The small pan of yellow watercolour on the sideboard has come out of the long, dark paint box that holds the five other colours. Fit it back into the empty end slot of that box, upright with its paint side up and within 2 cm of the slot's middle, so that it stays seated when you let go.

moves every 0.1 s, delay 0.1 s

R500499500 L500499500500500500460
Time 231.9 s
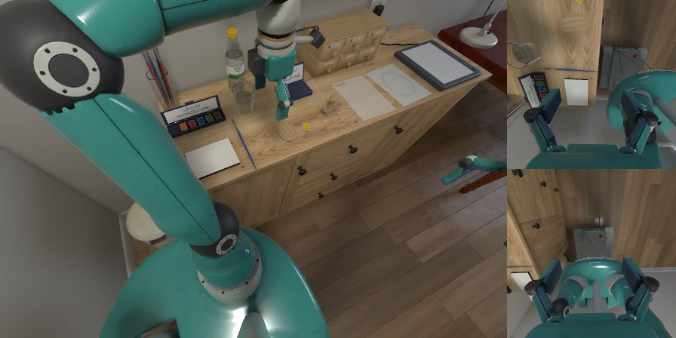C560 R586576279500600500542500409096e555534217 L512586346500600500542500409096e459528297

L505503504500497500460
L514509512500493500460
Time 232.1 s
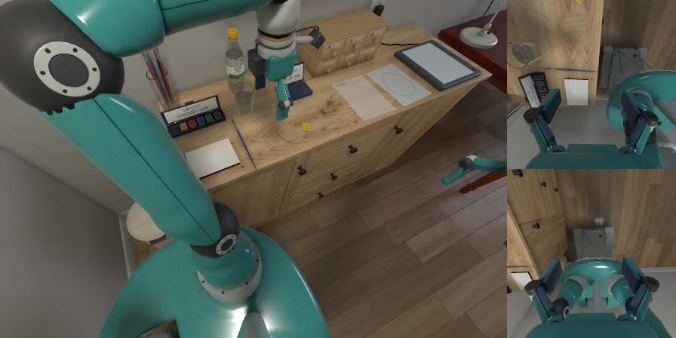C560 R586576279500600500542500409096e555534217 L512587347500600500543500410096e460528298

R500499500 L523517520500487500500
L530524525500480500460
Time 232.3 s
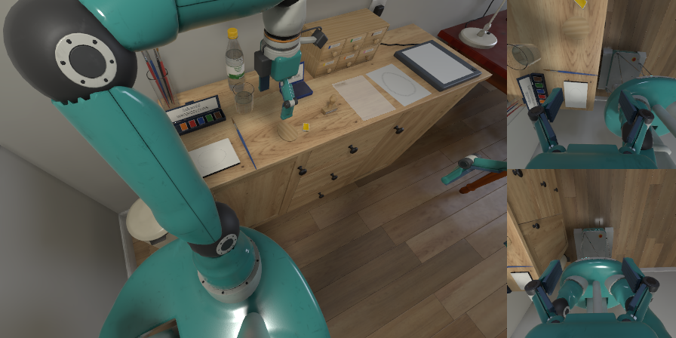C560 R586576279500600500542500409096e555534217 L517590351500600500551500414079e465528302

L533527527500474500460
L533529528501471500468
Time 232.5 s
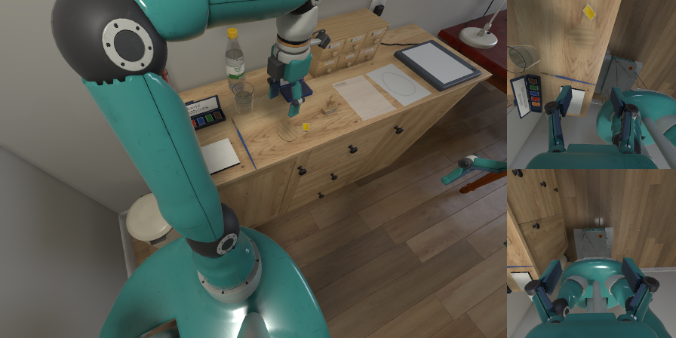C560 R586576279500600500542500409096e555534217 L524596357500600499566500425056e472529309

L533530528501469500500
L532532527501469499500
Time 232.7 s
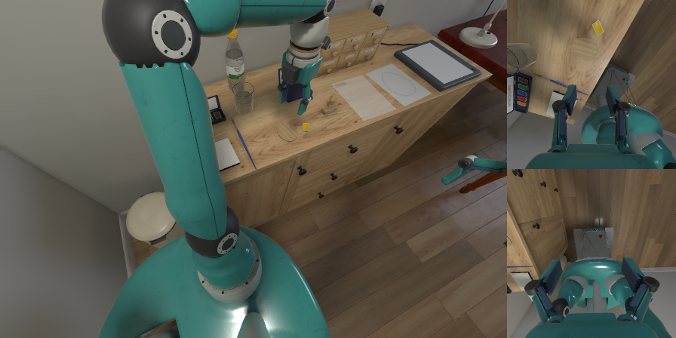C560 R586576279500600500542500409096e555534217 L531603363499600500581500442039e479531316

L530534525501470499500
L528536524500472499500
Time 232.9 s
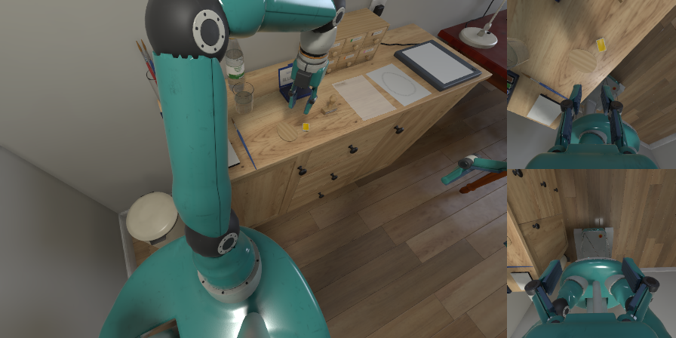C560 R586576279500600500542500409096e555534216 L538610368500600500592500461034e486534322

L524537521500478500500
L520538517501485500500
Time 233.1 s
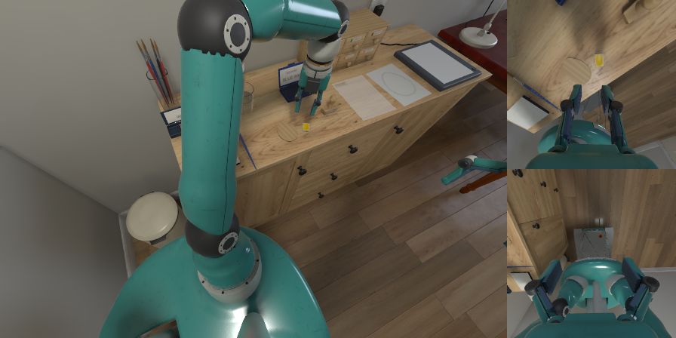C560 R586576279500600500542500409096e555534216 L543619373499600499597500478034e493539328

L514533511501492499500
L506526505501497499500
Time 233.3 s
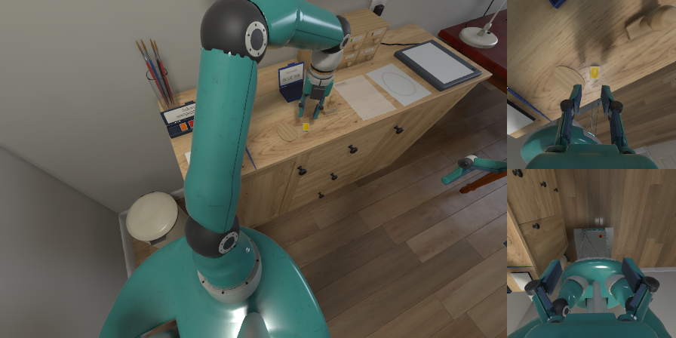C560 R586576279500600500542500409096e555534216 L547627376499600499599500484034e497542331

L501515502
L500506500
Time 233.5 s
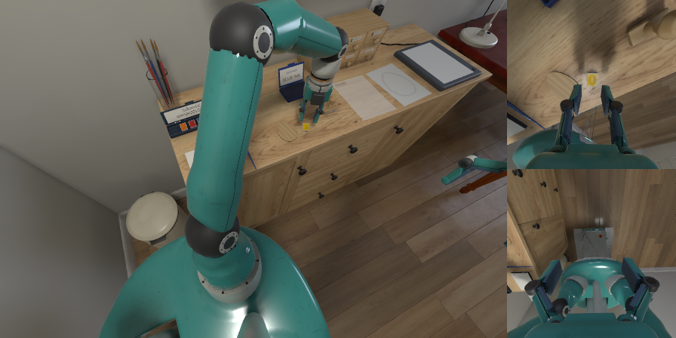C560 R586576279500600500542500409096e555534216 L547631376500600500599500485034e498544333

L500501500
hold
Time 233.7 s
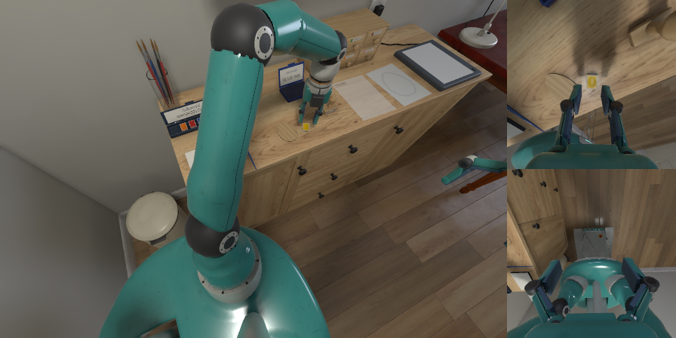C560 R586576279500600500542500409096e555534217 L547631376500600500599500485034e498544333

hold
hold
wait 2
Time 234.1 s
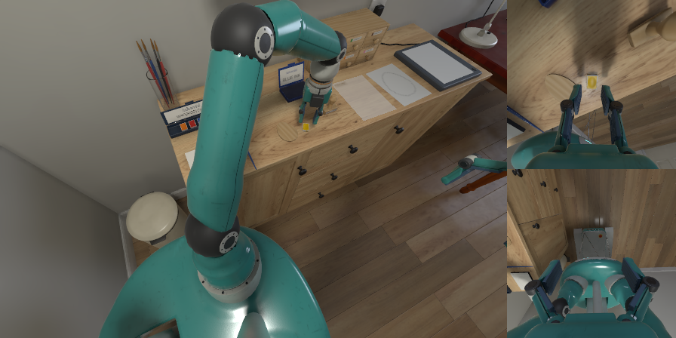C560 R586576279500600500542500409096e555534217 L547631376500600500599500485034e498544333

hold
L500498499
hold
L499498499
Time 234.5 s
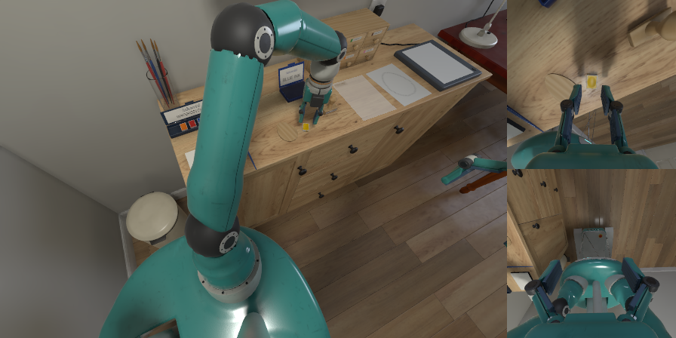C560 R586576279500600500542500409096e555534217 L547631376500600500599500485034e498544333

L499498500
hold
hold
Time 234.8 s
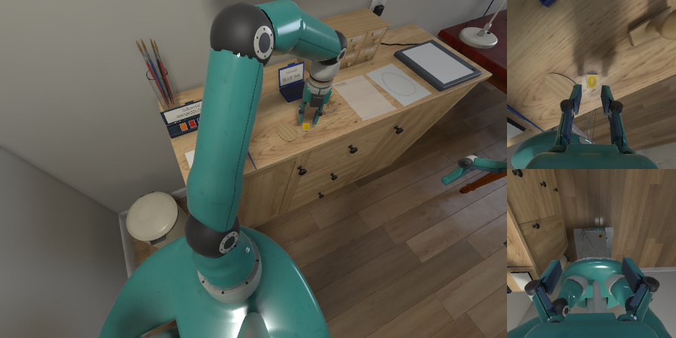C560 R586576279500600500542500409096e555534217 L547631376500600500599500485034e498544333

L500505500
L500513500
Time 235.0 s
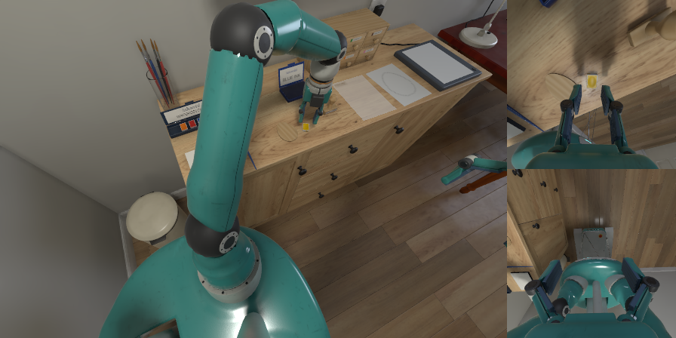C560 R586576279500600500542500409096e555534217 L547632376500600500599500485034e498544333

L500517500
L500514500
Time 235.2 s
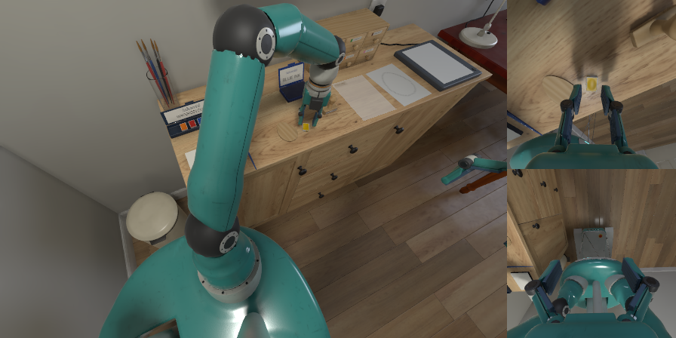C560 R586576279500600500542500409096e555534217 L547636376500600500599500485034e499545334

L499509500
L499505500
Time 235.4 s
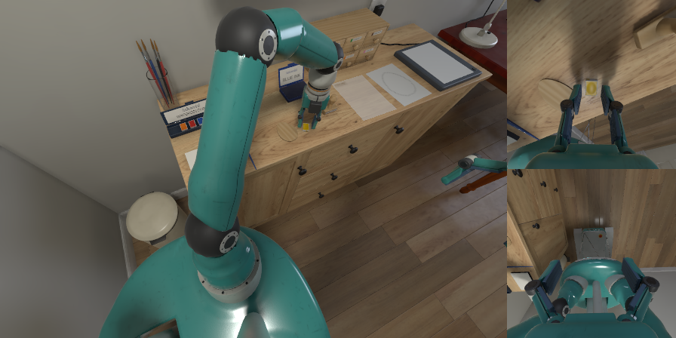C560 R586576279500600500542500409096e555534217 L547638376500600500599500485034e499546335

L499502500
hold
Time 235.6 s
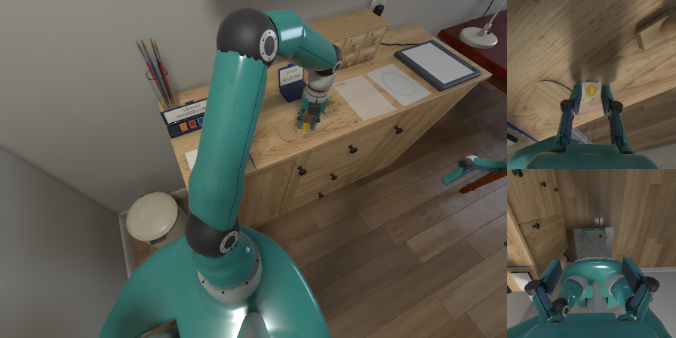C560 R586576279500600500542500409096e555534217 L547639376500600500599500485034e499546335

hold
L500499500500500500466
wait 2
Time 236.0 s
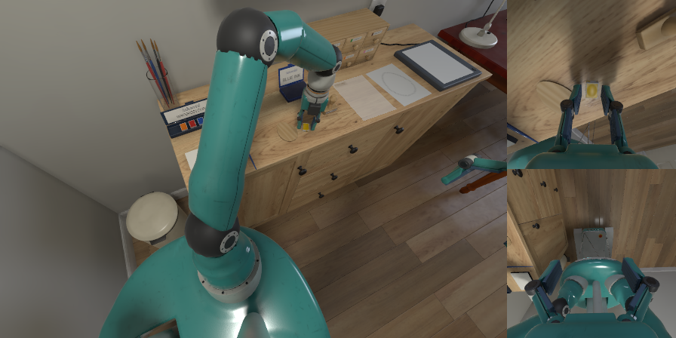C560 R586576279500600500542500409096e555534217 L547639376500600500599500485034e500546335

hold
hold
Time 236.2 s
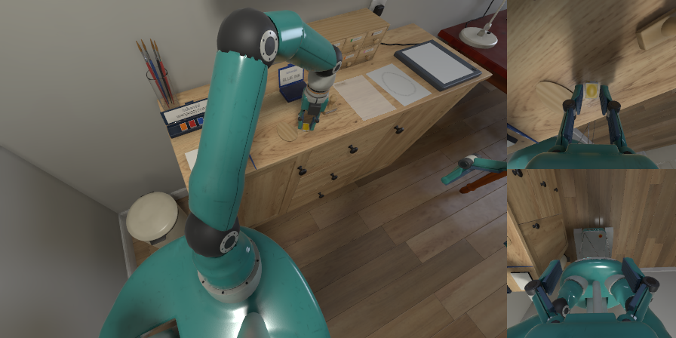C560 R586576279500600500542500409096e555534217 L547639376500600500599500485020e500546335

hold
hold
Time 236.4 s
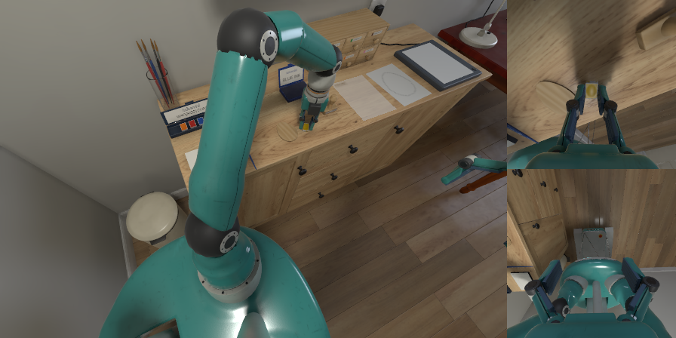C560 R586576279500600500542500409096e555534217 L547639376500600500599500485020e500546335

hold
L493486499
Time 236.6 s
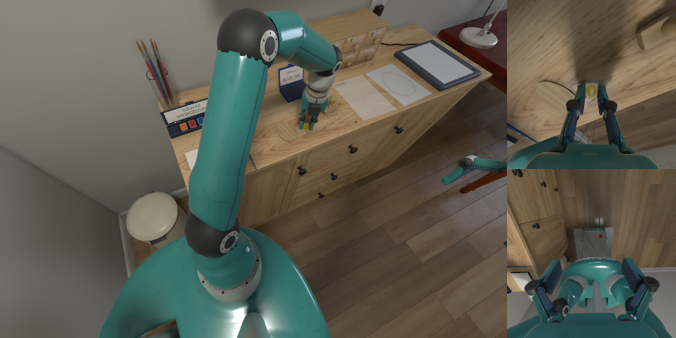C560 R586576279500600500542500409096e555534217 L547639376500600500599500485020e500546335

L484475499
L469471499500498500500
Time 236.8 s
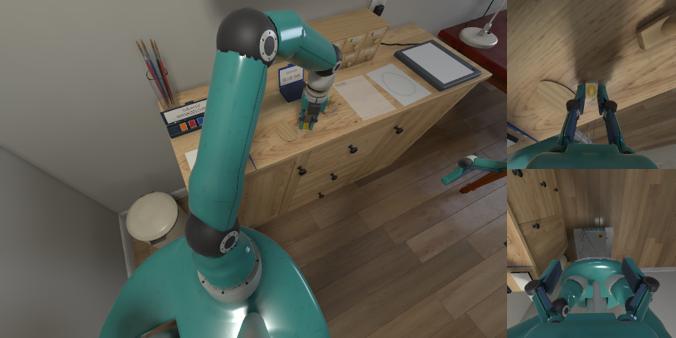C560 R586576279500600500542500409096e555534216 L545636376500600500599500485020e496544333

L457474498500495500500
L449479498500493500500
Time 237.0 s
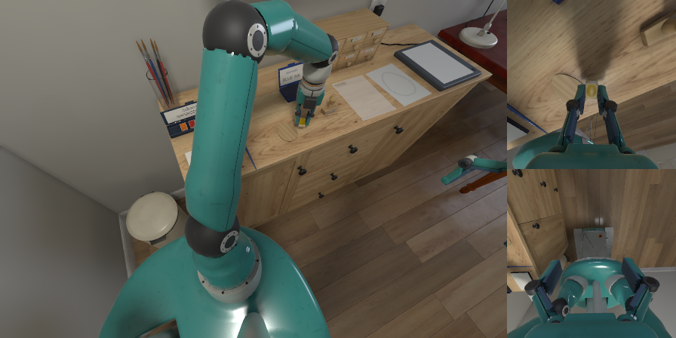C560 R586576279500600500542500409096e555534217 L538630376500600500599500487020e490540329

L446484498500492500500
L445488498499490501500
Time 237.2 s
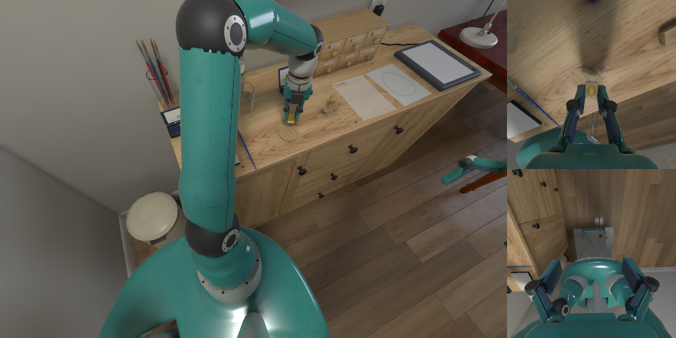C560 R586576279500600500542500409096e555534217 L527626376501600501600499492020e483536325

L444491498499489501500
L444493498500489501500
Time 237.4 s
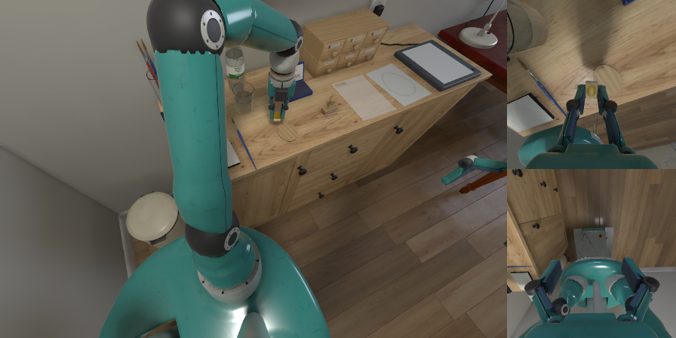C560 R586576279500600500542500409096e555534217 L515624375501600500600499500020e477534321

L444494498500488501500
L444495498500488501500
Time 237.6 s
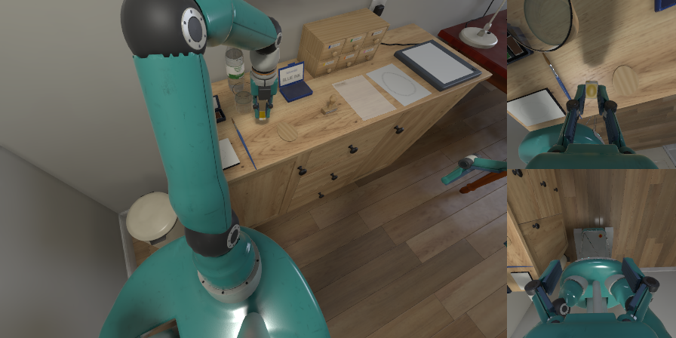C560 R586576279500600500542500409096e555534217 L503623375501600500600499508020e473532316

L444497498500488501500
L444498498500488501500
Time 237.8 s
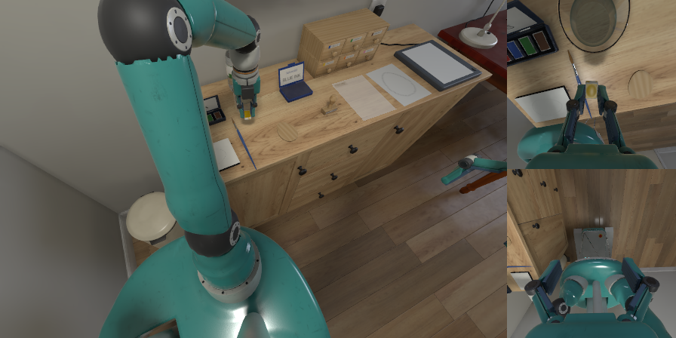C560 R586576279500600500542500409096e555534217 L491622375501600500598499517020e471531313

L444499499500488500500
L444500499500489500500
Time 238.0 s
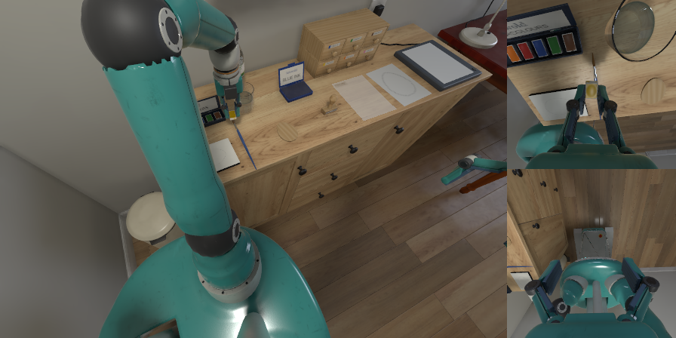C560 R586576279500600500542500409096e555534217 L479622374501600500596499526020e469530311

L444501499500490501500
L444502499500492501500
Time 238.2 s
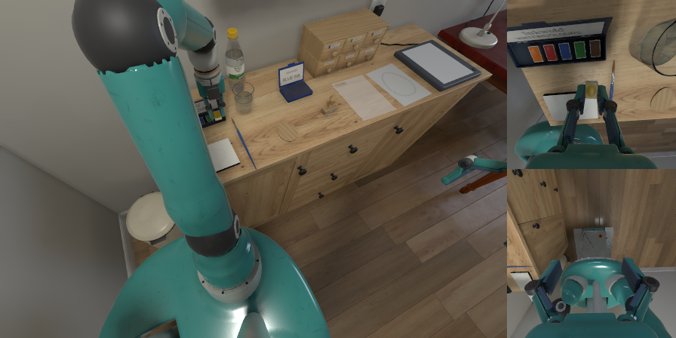C560 R586576279500600500542500409096e555534217 L468622374501600500594499534020e469530310

L445503499500493501500
L447505499
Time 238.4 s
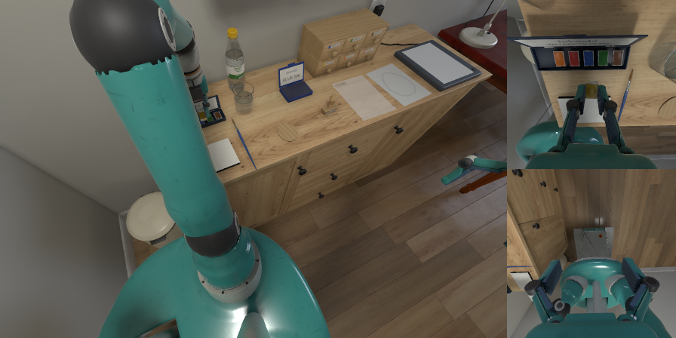C560 R586576279500600500542500409096e555534217 L456623374501600500592499539020e468531312

L452507499500498501500
L464509499
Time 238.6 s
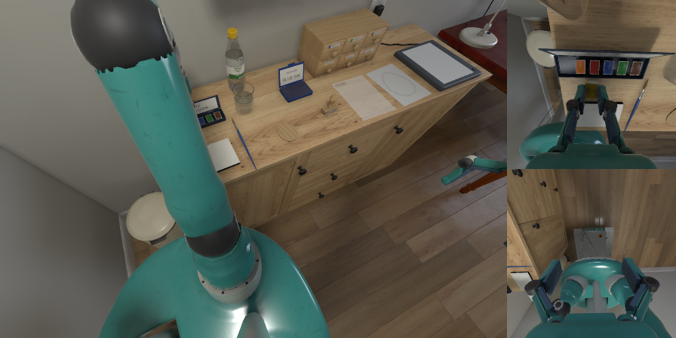C560 R586576279500600500542500409096e555534217 L445624373501600500591499541020e466532314

L476509500
L487506500
